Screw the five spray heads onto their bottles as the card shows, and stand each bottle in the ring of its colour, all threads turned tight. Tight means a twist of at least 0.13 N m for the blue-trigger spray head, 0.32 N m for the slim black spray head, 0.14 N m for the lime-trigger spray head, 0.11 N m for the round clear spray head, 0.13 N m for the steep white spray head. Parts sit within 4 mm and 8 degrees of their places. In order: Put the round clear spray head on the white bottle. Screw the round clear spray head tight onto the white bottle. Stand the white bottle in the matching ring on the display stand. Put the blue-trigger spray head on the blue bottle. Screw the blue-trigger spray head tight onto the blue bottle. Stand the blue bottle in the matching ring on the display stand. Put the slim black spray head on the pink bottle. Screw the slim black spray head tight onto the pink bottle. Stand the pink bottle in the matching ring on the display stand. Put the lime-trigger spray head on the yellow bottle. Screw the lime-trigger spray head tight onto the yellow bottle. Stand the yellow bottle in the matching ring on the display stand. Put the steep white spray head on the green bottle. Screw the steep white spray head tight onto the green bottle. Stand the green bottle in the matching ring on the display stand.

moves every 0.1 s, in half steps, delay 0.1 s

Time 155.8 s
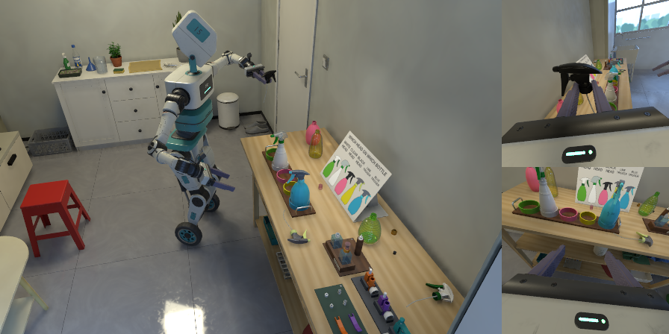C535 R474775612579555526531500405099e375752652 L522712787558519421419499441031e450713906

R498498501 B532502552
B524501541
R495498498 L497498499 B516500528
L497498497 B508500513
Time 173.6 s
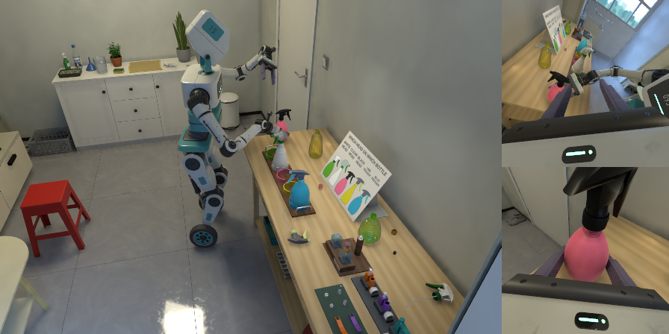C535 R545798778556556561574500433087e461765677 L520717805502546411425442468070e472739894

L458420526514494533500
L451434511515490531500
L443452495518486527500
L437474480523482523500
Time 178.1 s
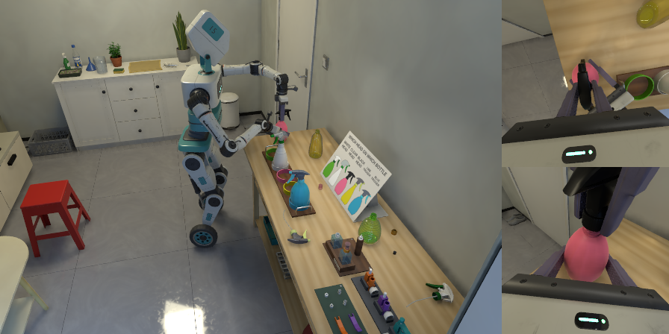C535 R545798778556556561574500432087e461765677 L541771774500600500518500402031e502709838

L500502500500508500500
L500502500500542500500
L500502500501580502500
L500502500501598502500
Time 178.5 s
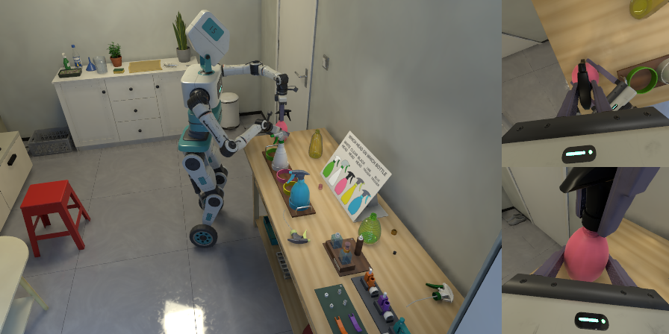C535 R545798778556556561574500432087e461765677 L541772774500600500496500400031e502709838

L500502500500602500500
L500502500501602502500
L500502500503602501500
L501502502502602499500
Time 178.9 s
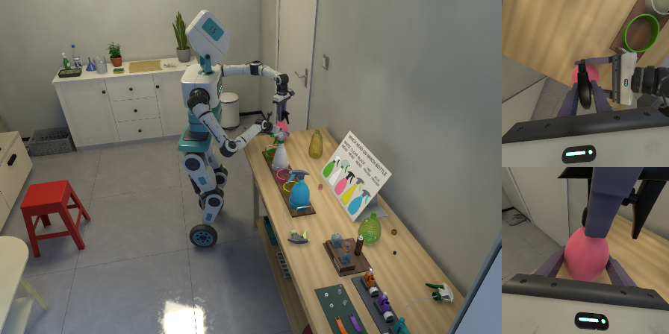C535 R545798778556556561574500432087e461765677 L541772774500600500428500431031e502710838

L501502502501600502500
L501502502503600501500
L501502502502602499500
L501502502502602499500
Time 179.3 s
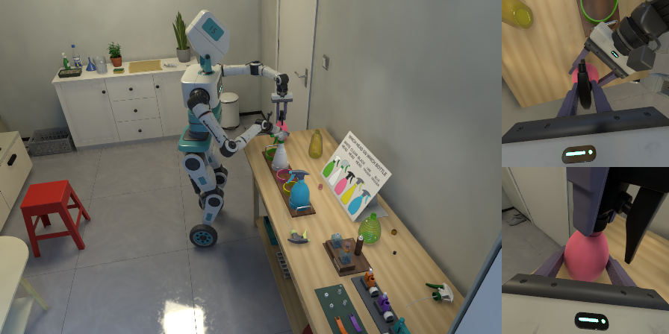C535 R545798778556556561574500432087e461765677 L541772773500600500400500500031e502710838

L503502501502602499500
L503502501502602499500
L503502501502602499500
L503502501502602499500
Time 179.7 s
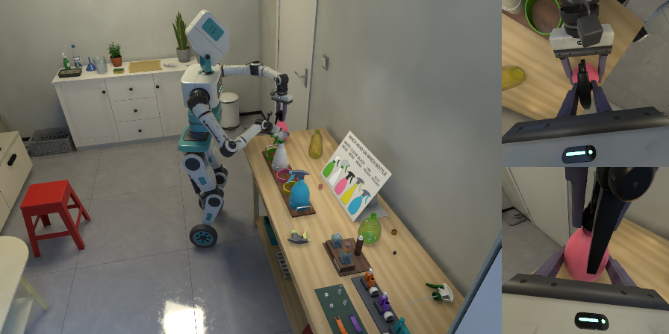C535 R545798778556556561574500432087e461765678 L541772774500600500428500569031e502710838

L503502501501600497500
L504502501501600497500
L504502501501602497500
L504502499501602497500
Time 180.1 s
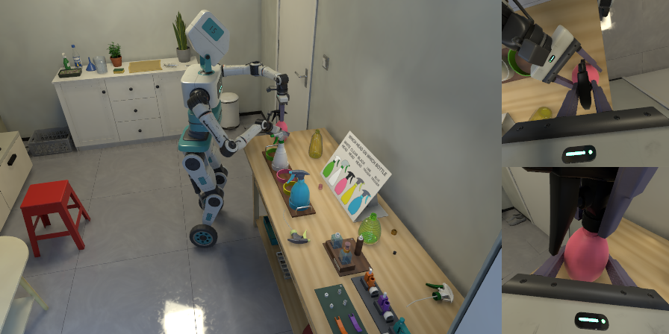C535 R545798778556556561574500432087e461765677 L541772774500600500496500600031e502710838

L504502499501602497500
L504502499501602497500
L502502499501594497500
L502502499501560497500
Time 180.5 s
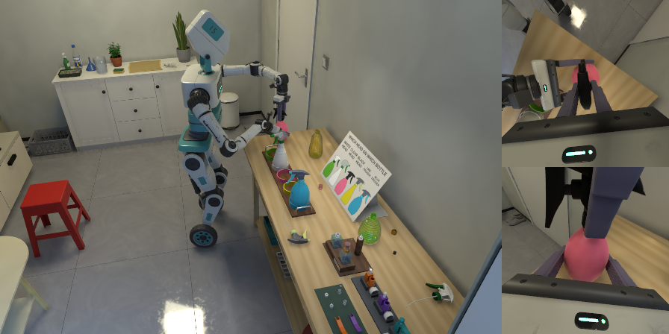C535 R545798778556556561574500432087e461765677 L541772774500600500566500575031e502710838

hold
hold
L502502499499500498500
hold
L504502499499500498510
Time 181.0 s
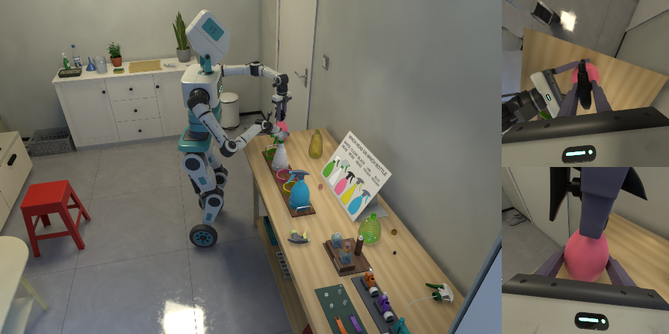C535 R545798778556556561574500432087e461765677 L541772774500600500578500563031e502710838

L504502499499500498509
hold
hold
L500500500501492497500
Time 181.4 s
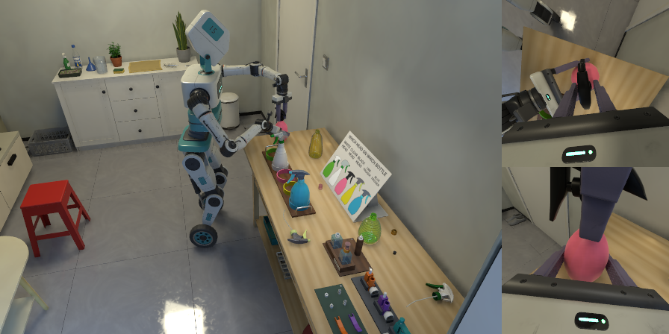C535 R545798778556556561574500432087e461765677 L541772774500600500578500563040e502710838

L498498501500454500500
L500498500500412500500
L500500500500392500500
L499502498500390500500
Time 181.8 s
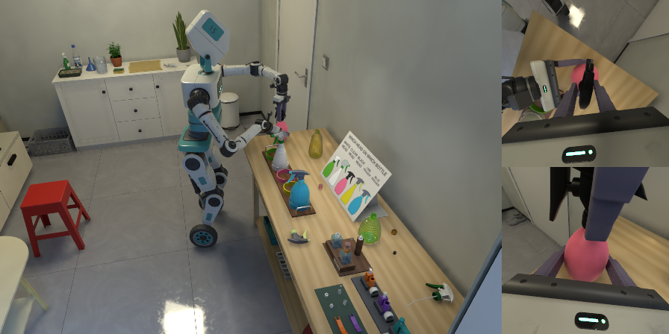C535 R545798778556556561574500432087e461765677 L541772774501600500552499585040e502710838

L500500500500390500500
L500500500499390498500
L500500500499388498500
L500500500498388501500
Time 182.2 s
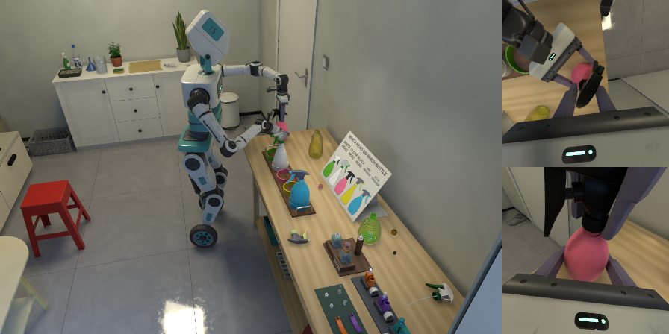C535 R545798778556556561574500433087e461765677 L541772774501600501473499596040e502710838

L500500500498390501500
L500500500499390498500
L502500499499388498500
L502500499500388500500
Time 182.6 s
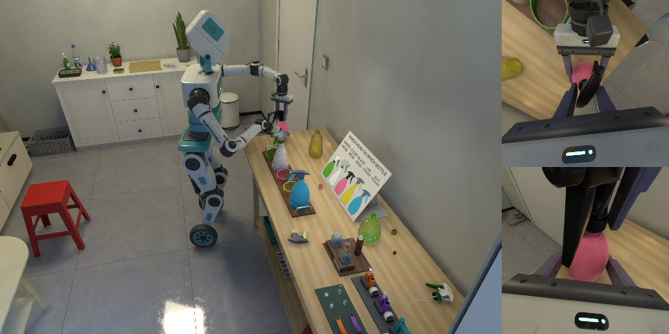C535 R545798778556556561574500433087e461765677 L541772774500600501410500544040e502710838

L500500500498390501500
L500500500500390500500
L500500500500388500500
L501500497500388500500
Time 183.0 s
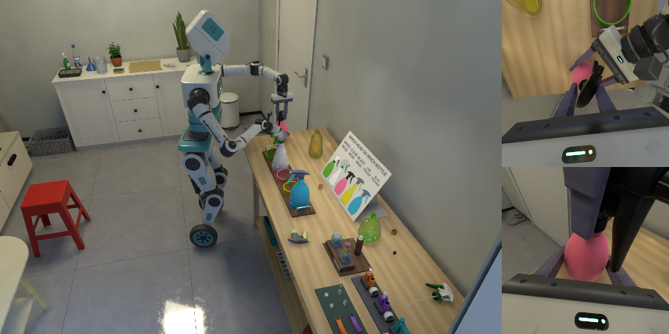C535 R545798778556556561574500432087e461765677 L541772774500600500407500463040e502710838

L502500499499390498500
L500500500499390498500
L501502502500390500500
L501502502498388501500
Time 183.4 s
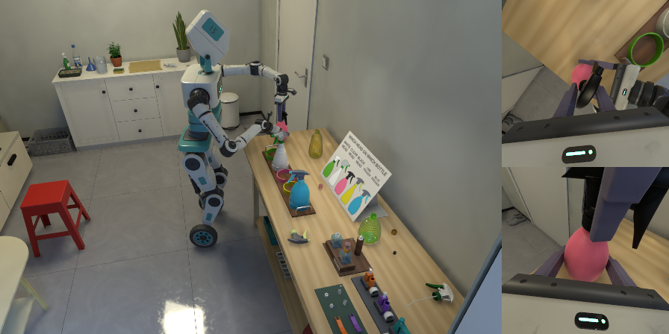C535 R545798778556556561574500432087e461765677 L541772774500600500465500406040e502710838

L500500500500388500500
L500500500500390500500
L500500500500390500500
L500500500500388500500
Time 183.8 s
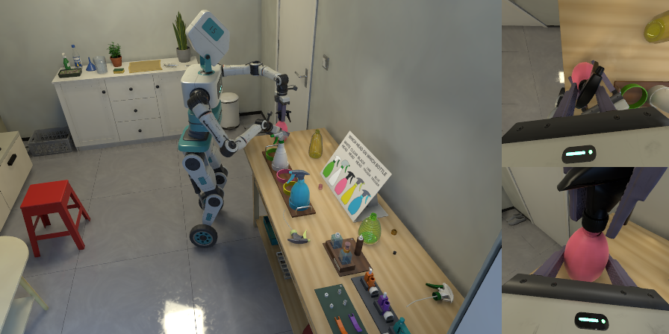C535 R545798778556556561574500432087e461765677 L541772774500600500546500411040e502710838

L500500500500388500500
L500500500499390498500
L500500500499390498500
L500500500498396501500
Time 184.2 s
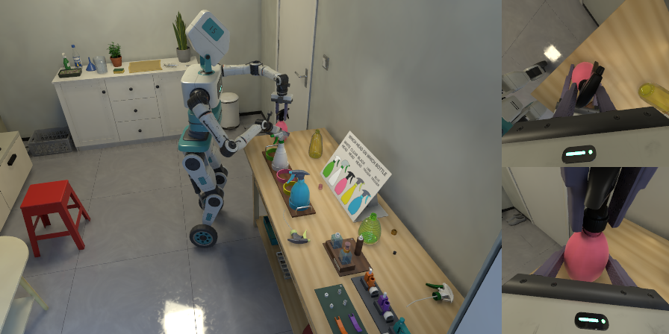C535 R545798778556556561574500433087e461765677 L541772774501600500597499475040e502709838

L500500500498436501500
L500502500500478500500
hold
L500500500500500500460
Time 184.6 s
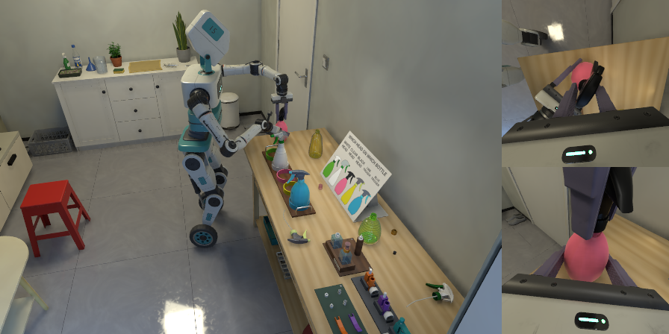C535 R545798778556556561574500433087e461765677 L541772774501600500597499524040e502709838

hold
hold
hold
hold
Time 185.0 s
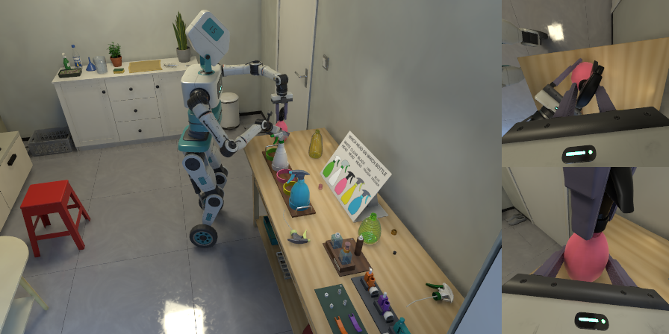C535 R545798778556556561574500433087e461765677 L541772774501600500597499524031e502709838

hold
L503500501500508500500
L503500501500546500500
L502502499500588500500
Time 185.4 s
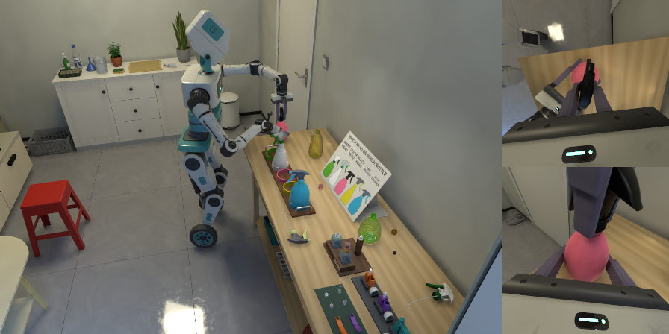C535 R545798778556556561574500432087e461765677 L541772774501600500598499522031e502709838

L500502500502606499500
L500502500502610499500
L501502502502612499500
L503502501502612499500
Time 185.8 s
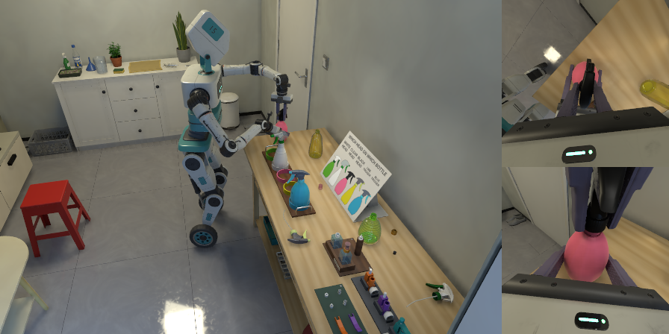C535 R545798778556556561574500432087e461765677 L541772774500600500587499451031e502710838

L503502501502610499500
L503500501502610499500
L503502501502612499500
L503502501502612499500
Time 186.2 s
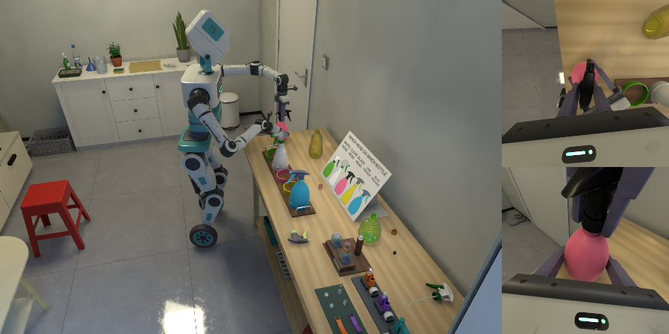C535 R545798778556556561574500432087e461765677 L541772774500600499522499403031e502710838

L502502499502610499500
L502502499501610497500
L502502499501612497500
L503502501501612497500
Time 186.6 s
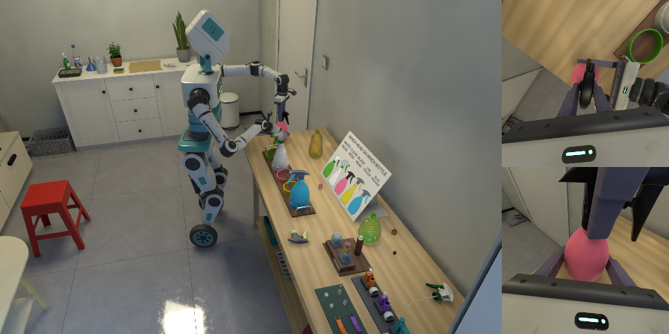C535 R545798778556556561574500432087e461765677 L541772774499600500443499418031e502710838

L503500501501610497500
L502500499501610497500
L502500499501612497500
L502500499501612497500
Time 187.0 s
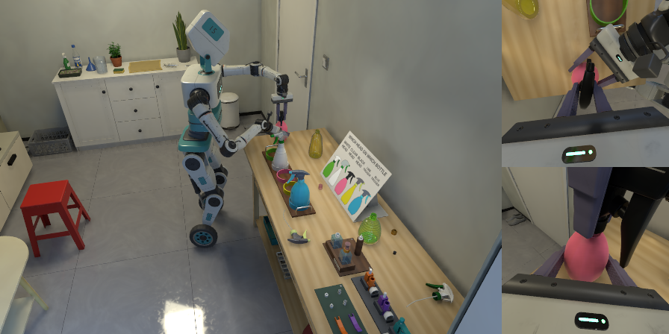C535 R545798778556556561574500432087e461765677 L541772774499600500401499487031e502710838

L502500499499612498500
L502500499499610498500
L502500499499610498500
L502500499500612500500
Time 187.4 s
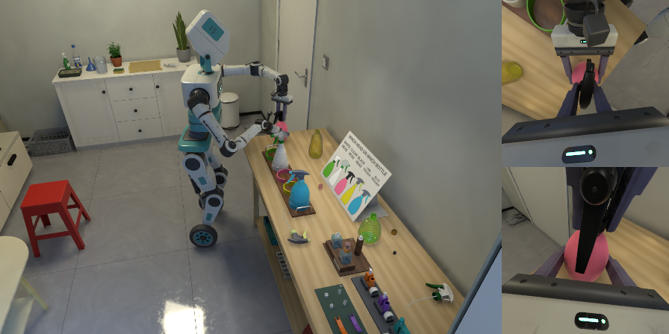C535 R545798778556556561574499432087e461765677 L541773774500600501424500565031e502710838

L502500499500612500500
L502500499499610498500
L500500500499610498500
L502500499500612500500
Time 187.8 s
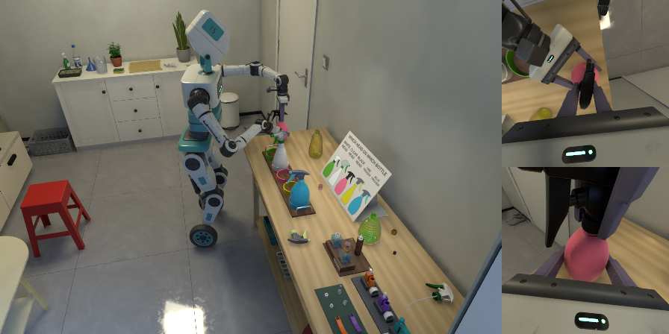C535 R545798778556556561574500432087e461765677 L541773774500600501498499600031e502711838

L502500499500612500500
L500500500500604500500
L500500500500564500500
L500500500500522500500
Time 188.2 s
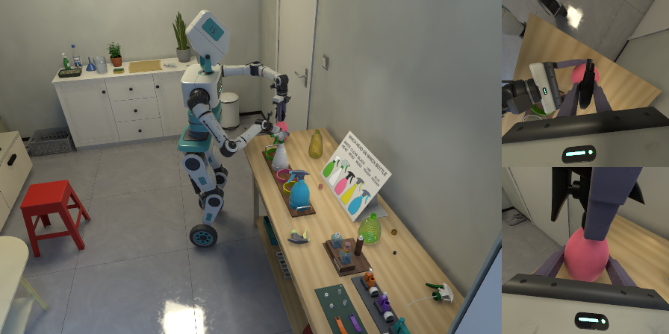C535 R545798778556556561574500432087e461765677 L541773774500600500571500570031e502711838

hold
hold
L500500500500500500510
L500500500500500500509
hold
